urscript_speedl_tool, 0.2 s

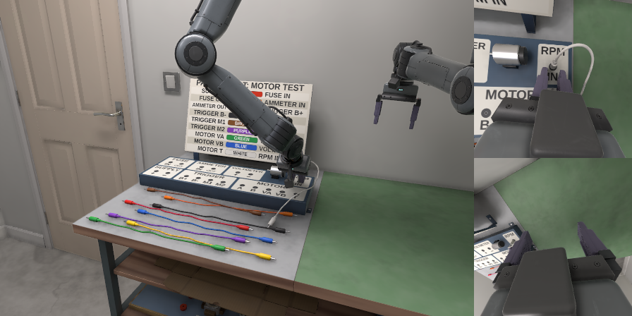R 511 231 979, -2 100 2, 86 2 -51, 94. L 210 419 958, 30 75 59, 89 0 -46, 22. Base. Camera 1353, 0 34 94, 100 -1 0

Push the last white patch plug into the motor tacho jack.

speedl(in_tool([0.000, 0.000, 0.000, 0.00, 0.00, 0.00]), a=5) # right
rq_move(0) # right
speedl(in_tool([-0.154, -0.002, -0.168, 0.00, 0.00, 0.00]), a=5) # left
rq_move(194) # left
set_base([0.000, 0.000, 0.00])
